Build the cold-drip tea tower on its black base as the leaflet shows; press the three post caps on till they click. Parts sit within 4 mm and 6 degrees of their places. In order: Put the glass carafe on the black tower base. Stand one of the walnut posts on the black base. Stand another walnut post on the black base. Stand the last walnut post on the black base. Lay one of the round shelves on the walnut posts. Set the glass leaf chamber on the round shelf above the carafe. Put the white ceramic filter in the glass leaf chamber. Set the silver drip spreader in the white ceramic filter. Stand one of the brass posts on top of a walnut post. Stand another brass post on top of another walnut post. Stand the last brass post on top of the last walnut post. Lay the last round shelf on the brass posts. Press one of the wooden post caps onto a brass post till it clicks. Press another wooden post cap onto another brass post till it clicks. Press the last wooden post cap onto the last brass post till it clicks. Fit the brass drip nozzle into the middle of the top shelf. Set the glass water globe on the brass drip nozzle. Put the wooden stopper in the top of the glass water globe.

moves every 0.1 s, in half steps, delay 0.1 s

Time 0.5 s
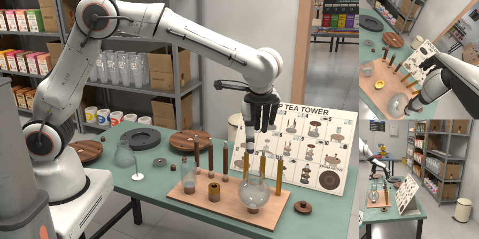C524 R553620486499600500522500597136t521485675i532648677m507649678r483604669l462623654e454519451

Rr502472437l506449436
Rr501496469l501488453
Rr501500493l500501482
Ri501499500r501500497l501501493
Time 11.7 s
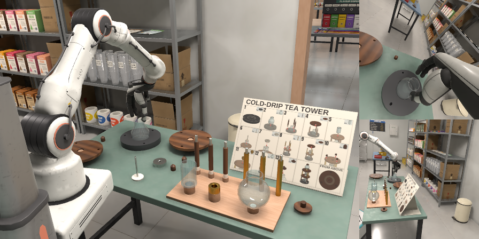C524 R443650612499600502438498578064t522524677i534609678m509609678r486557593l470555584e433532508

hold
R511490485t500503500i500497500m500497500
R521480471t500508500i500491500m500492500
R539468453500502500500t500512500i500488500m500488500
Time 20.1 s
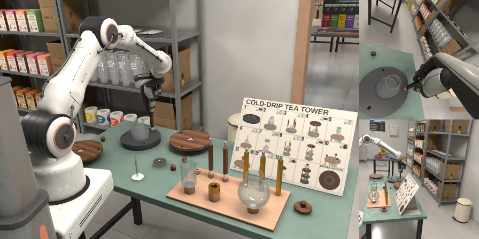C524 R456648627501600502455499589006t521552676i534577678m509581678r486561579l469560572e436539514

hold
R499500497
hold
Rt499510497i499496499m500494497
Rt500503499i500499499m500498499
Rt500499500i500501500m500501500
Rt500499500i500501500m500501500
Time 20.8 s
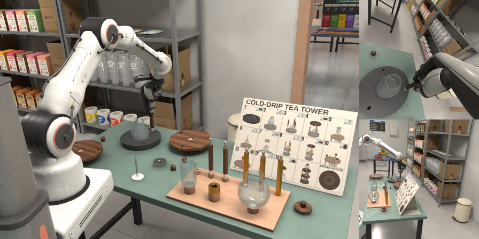C524 R456649627501600502455499589007t521551676i534577678m509582678r486561579l469560572e436539514

Rt500498500i500502500m500502500
Rt500498500i500503500m500502500
Rt500495500i500508500m500505500r500499502l500499502
Rt500492500i499512500m500509500l500500504
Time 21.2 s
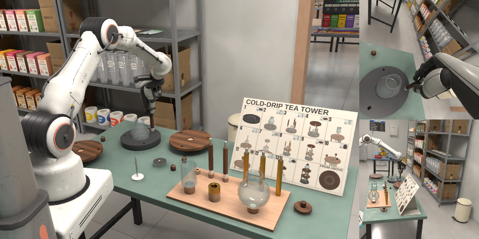C524 R456649627501600502455499589013t521548677i534580678m509585678r486561580l469559572e437539514

Rt500494500m500506500r500497508l501497507
Rr500498506l501498504
Rl501498506
Rr500500503l501499505
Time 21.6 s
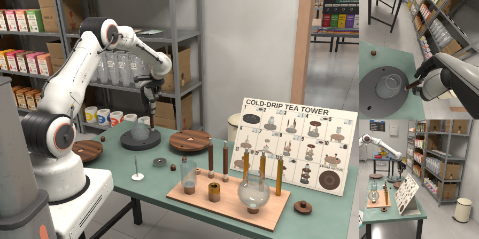C524 R456649627501600502455499589028t521542676i533591678m509592678r486558587l469557579e437539514

Rl501498504
Rr500500503l500500502
Rr500500503l500500501
hold
Rr500500503
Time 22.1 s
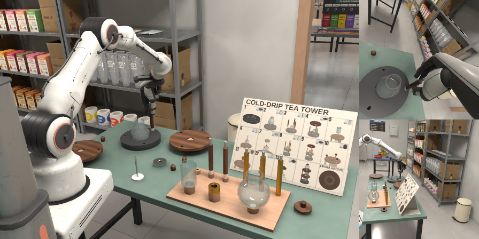C524 R456649627501600502455499589029t521541677i533592678m509592678r486558591l469555584e436539514

R501494498t500497500i500503500m500503500r500499502
R501480498
R498460499
R498444499
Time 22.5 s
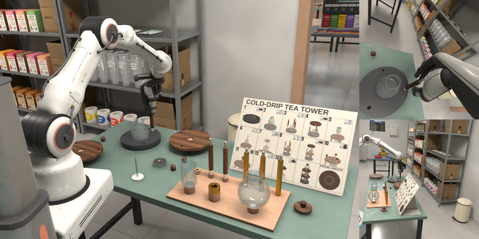C524 R456647627501600502455499589034t521539677i533594678m509594678r486557594l469555584e436539514

R499438497
R502442497
R505450491
R516462472
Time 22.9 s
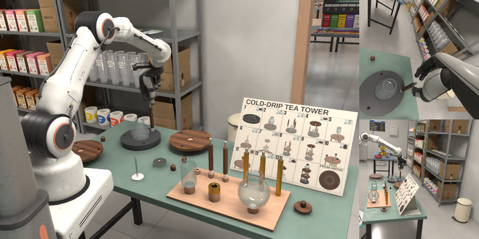C524 R456634627501600502455499589035t521538677i533594678m509595678r486557594l469555584e435534510

R529470450
R542478427
R549484415
R555490409497502501500
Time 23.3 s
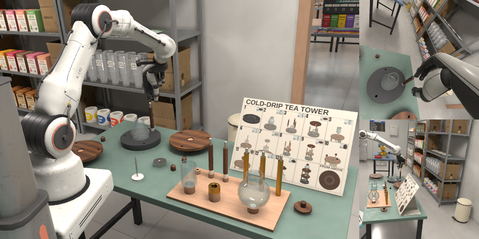C524 R464628615501600503455498589035t521538677i533594678m509595678r486557594l469555584e435528503

R555492409
R553494408
R553496408497502501500
R554498406
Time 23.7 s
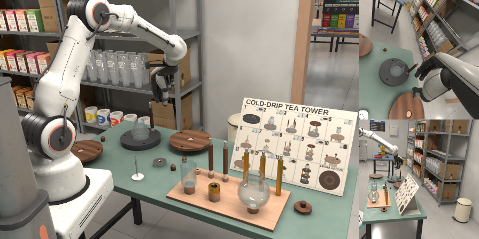C524 R475627595501600503456498590035t521538677i533594678m509595678r486557594l469555584e437522492

R556500407496502500500
R555500409496504500500
R555500409497504501500
R556502407497508501500
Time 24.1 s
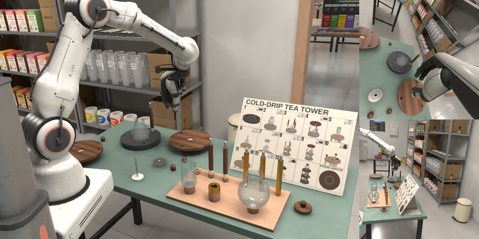C524 R487627576501600502459498591035t521538677i533594678m509595678r486557594l469555584e439518483

R557502408497512501500
R557502408495514501500
R559502409496514500500
R560504412497512501500
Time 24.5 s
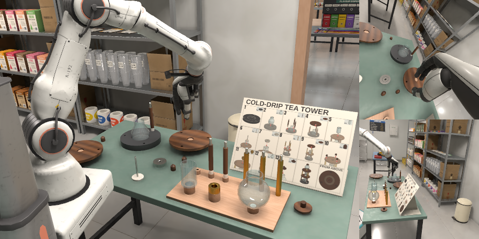C524 R500627556500600501467499594035t521538677i533594678m509595678r486557594l469555584e440516475

R558506411497510501500
R558506411498510499500
R557506413498510499500
R554508418497510501500
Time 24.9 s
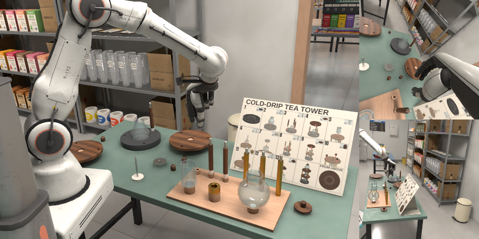C524 R513628537500600502475498597035t521538677i533594678m509595678r486557594l469555584e443515468

R547510426496508500500
R534512446497506498500
R522510466498504499500
R511506485
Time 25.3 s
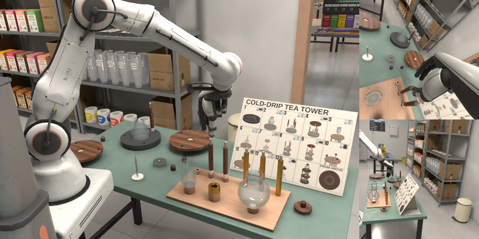C524 R522631523500600501481499598035t521538677i533594678m509595678r486557594l469555584e447517464

hold
R498498499
hold
hold
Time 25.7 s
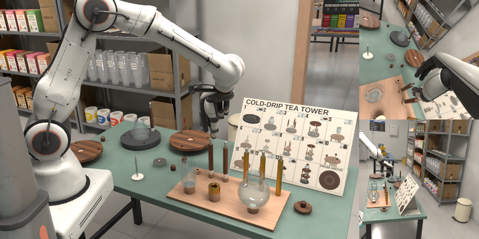C524 R523631522500600500481500598035t521538677i533594678m509595678r486557594l469555584e448517464

hold
R497500501
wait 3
R497516501t500506500i500495500m500495500
R496538500500502500500
R497556501t500505500i500495500m500495500
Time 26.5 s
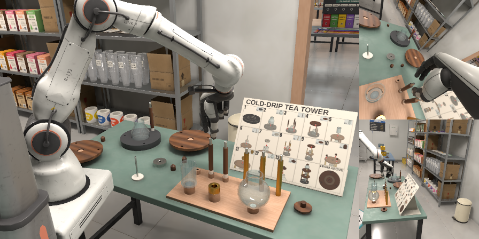C524 R523633522500600500481500598032t521540677i533593678m509593678r486557594l469555584e449517464

R497560501t500504500i500495500m500495500
R497554501t500504500i500495500m500495500
R498540499t500504500i500495500m500495500
R498520499t500504500i500495500m500495500
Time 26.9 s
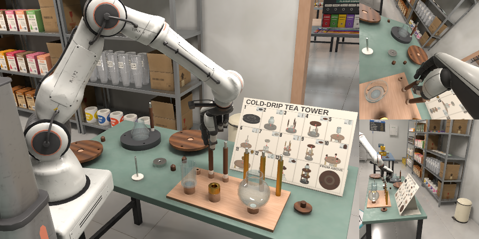C524 R522645523499600500482500598018t521546677i533586678m509586678r486557594l469555584e454521466

Rt500504500i500495500m500495500
Rt500504500i500495500m500495500
Rt500501500i500499500m500499500
Rt501506498i499497499m500498499r500500499l501500499
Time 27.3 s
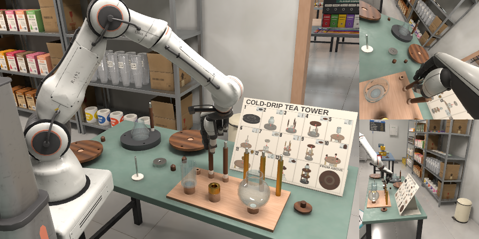C524 R522648523500600500482500598010t521549677i534581679m509581679r486557594l469555584e455522466

Rt501512496i499495498m499496497r500500496l501501496
Rt501515495i499493497m499493496
Rr500500496l501501496
R498496499t502514496i498491497m500494498r500500496l501501497
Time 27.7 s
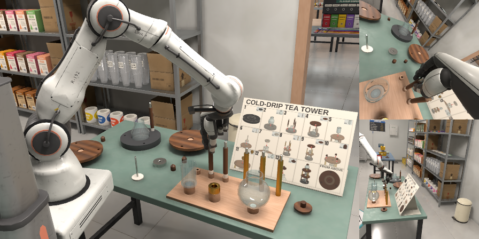C524 R522648523500600500482500598007t521552676i534581678m508579677r486557590l470556581e455522466

R498478499r499500496l501501497
R498462499r499501496l500501497
R496458502m500495498r500501496l500500497
R489464507t501514496r500501496l500501497
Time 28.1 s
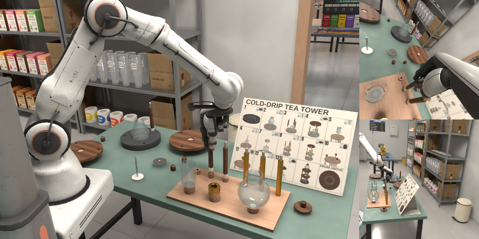C524 R522644523500600500482500598006t522552676i534581678m509579677r486557586l470558577e453520465

R470472524500498500500
R450480543r499501497l500501498
R430484557500496500500
R421484565r500502498l500501499
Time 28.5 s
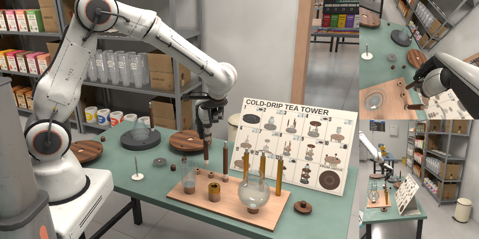C524 R516638528500600500481500598006t521552676i534581678m509579677r486558582l469559574e447517466

R416486569502496501500
R415488571502494501500
R414488568502494501500r499502499
R415488567502496501500
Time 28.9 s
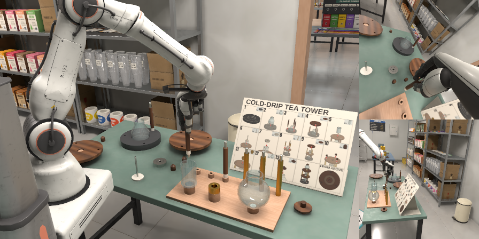C524 R499636543500600500477500597006t521552676i534581678m509579677r486560580l469560573e438513469

R414488568503494502500
R415488567503494502500
R413488567503494502500
R412488565502492501500
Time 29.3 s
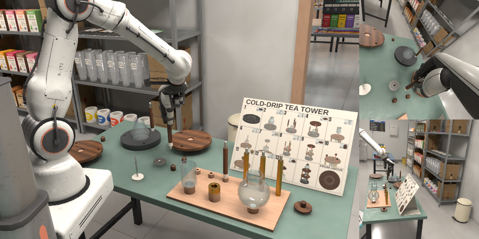C524 R481633557500600500474500596006t521552676i534581678m509579677r485561579l469560573e430511471

R412488565502490501500
R414486566503490502500
R412486565503490502500
R412486565503490502500
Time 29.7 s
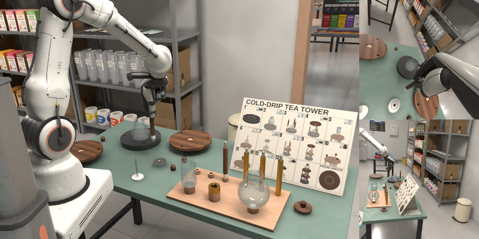C524 R461631572500600500467500594006t521552676i534581678m509579677r485561579l469560573e425511474

R412490565503488502500
R415492567503486502500
R420498571503484502500
R424506576503484502500
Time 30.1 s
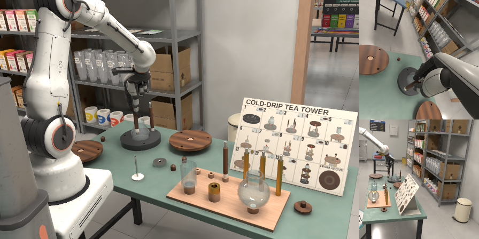C524 R442629586499600500459499591006t521552676i534581678m509579677r485561579l469560573e422512479

R432518581503484502500i498490496m500496498
R445526584503486502500
R459536583503488502500
R470542575506490501500
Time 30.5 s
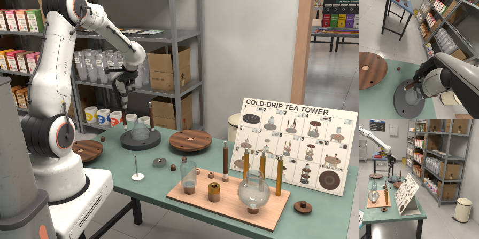C524 R427633604499600501448499586006t521552676i534581678m509579677r485561579l469560573e421518493

R485538554506492501500
R494530531
R501514514
R502504504
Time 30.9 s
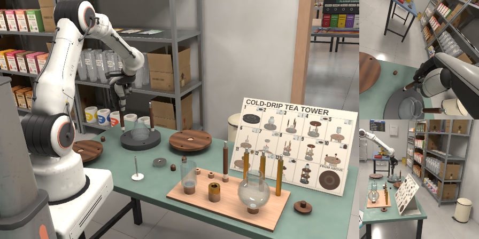C524 R422641616498600502443498582006t521552676i534581678m509579677r485561579l469560573e423525505

hold
hold
hold
hold
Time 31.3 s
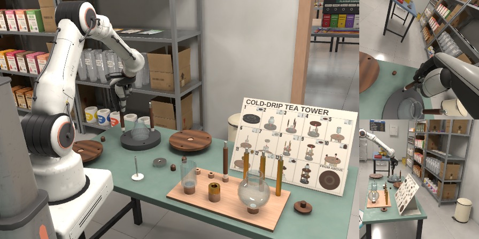C524 R423642617498600503443497582006t521552676i534581678m509579677r485561579l469560573e423526505

hold
R502498497
hold
R502498497
R501498498500498500500
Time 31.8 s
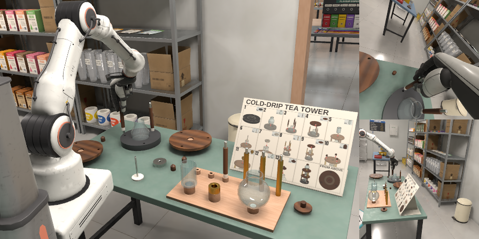C524 R423642617498600503443496582006t521552676i534581678m509579677r485561579l469560573e423526505

hold
R501498498
R502500497498500499500
R501504494498500496500
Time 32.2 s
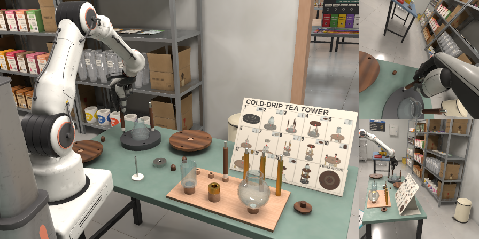C524 R423642616498600503443497582006t521552676i534581678m509579677r485561579l469560573e423526505

R500508496499500495500
R500512496
R502516497
R501518498
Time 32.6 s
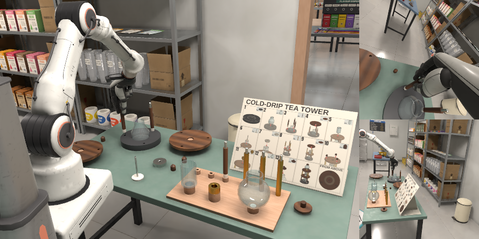C524 R423645616501600501443499582006t521552676i534581678m509579677r485561579l469560573e423526506

R501518498
R499516497
R499512497
hold
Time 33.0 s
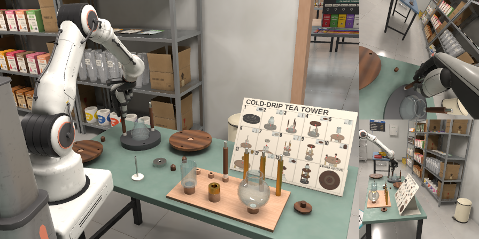C524 R423649616501600501443499582006t521552676i534580678m509579677r485561579l469560573e423528507

hold
Rt502511496i498492497m500497499
R501500498t501504499i499497499m500499500
Rt500499500i500501500m500501500
Rt500499500i500501500
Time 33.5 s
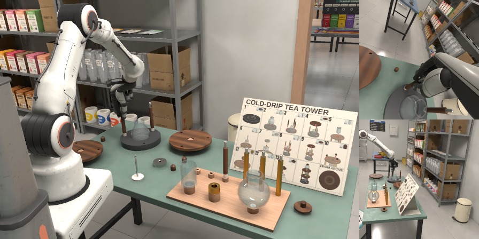C524 R423649616501600502443499582007t521552676i534581678m509579678r485561579l469560573e423528508

Rt500498500i500502500m500502500
Rt500498500i500502500m500503500
Rt500495500i500506500m500507500r500499502l500499502
Rt500492500i499508500m500510500l500500504
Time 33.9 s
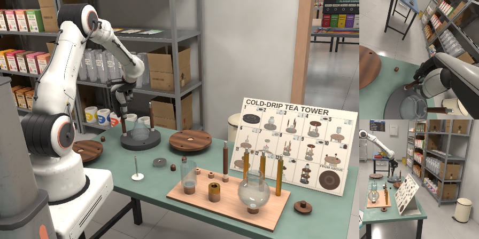C524 R423649616501600502443499582013t521549677i535584678m509582677r485561579l469560573e423528508

Rr500497508l500498505
Rr500498505l502497508
Rr501496506
Rr500498505l501498504
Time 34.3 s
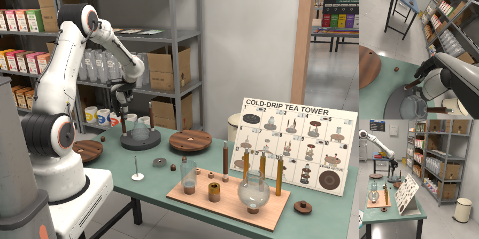C524 R423649616501600502443499582028t521541676i534591678m509591678r486558587l469556580e423528508

Rr500499504l500500502
Rl500500502
Rr500501502
Rr500501502
Rr500501502
R501496498t500497500i500503500m500503500
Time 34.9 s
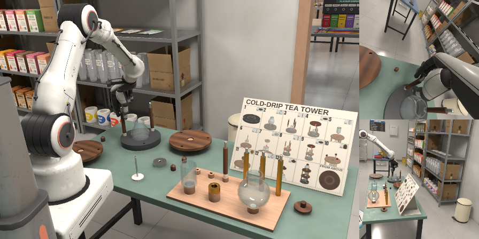C524 R423649616501600502443499582029t521541677i534591678m509591678r486557593l469556584e423528508

R501478498
R501458498
R499442497
R499438497
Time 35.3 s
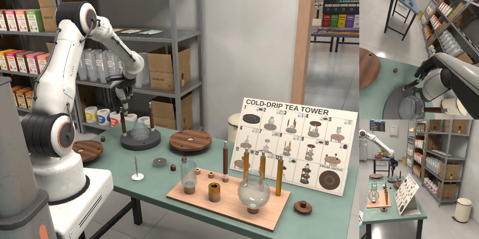C524 R423643616501600502443499582035t521538677i534594678m509594678r486557594l469556584e423526506

R502440497
R509448492
R528460475
R548472456
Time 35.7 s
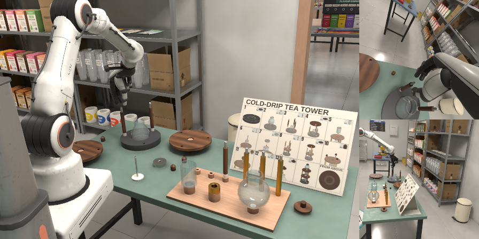C524 R425632615501600502443499582035t521538677i534594678m509594678r486557594l469556584e422522501

R563480439499500502500l501500500
R576486428
R580492426
R581494424
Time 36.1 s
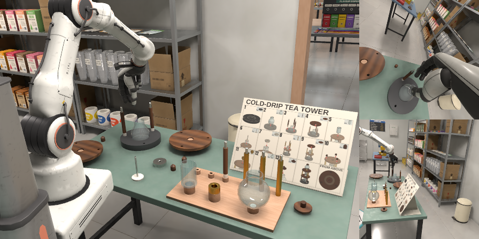C524 R439628601500600502443498582035t521538676i534594678m509594678r486557594l470556584e425518492

R578498425
R580498426
R581500424496500500500
R579500423
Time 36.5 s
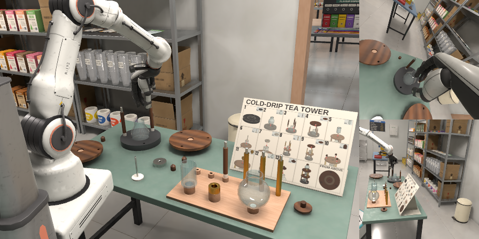C524 R456627586500600503443498582035t521538676i534594678m509594678r486557594l470556584e429515485

R578498425497502498500
R578494425
R579496423497504501500
R579498423
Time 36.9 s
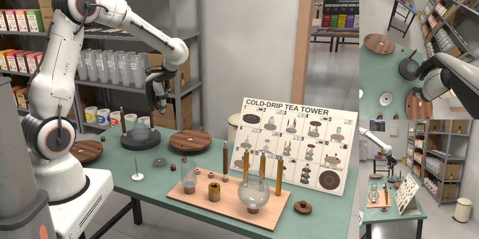C524 R473626570500600502444498583035t521538676i534594678m509594678r486557594l470556584e433514479

R580498426496502500500
R580500426496504500500
R580502429
R580502429
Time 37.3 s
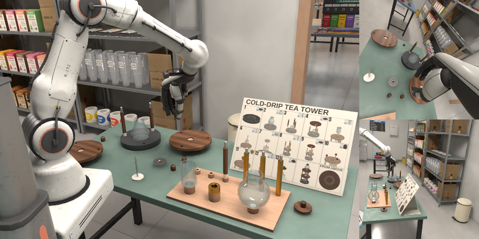C524 R491626554499600501447499585035t521538676i534594678m509594678r486557594l470556584e438515474

R583504428497502498500
R581506427
R581506427
R580506429498502499500
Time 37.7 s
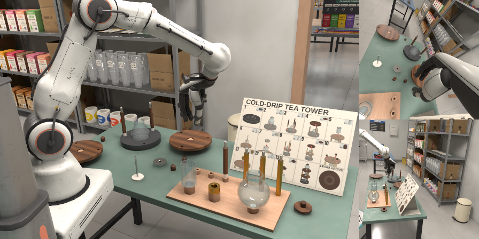C524 R509627538500600501447499585035t521538676i534594678m509594678r486557594l470556584e446518471

R582508430
R582510430
R575510435
R564510442
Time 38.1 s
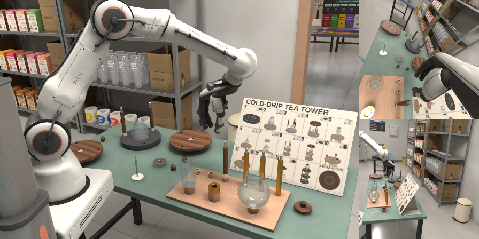C524 R526629523499600501448499586035t521538676i534594678m509594678r486557594l470556584e457523468

R548512456498502499500
R530512471
R514506487
hold
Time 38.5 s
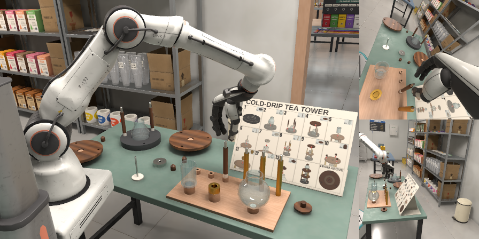C524 R536631515499600501449499586035t521538676i534594678m509594678r486557594l470556584e465529465

hold
hold
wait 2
R496500500
R495500501
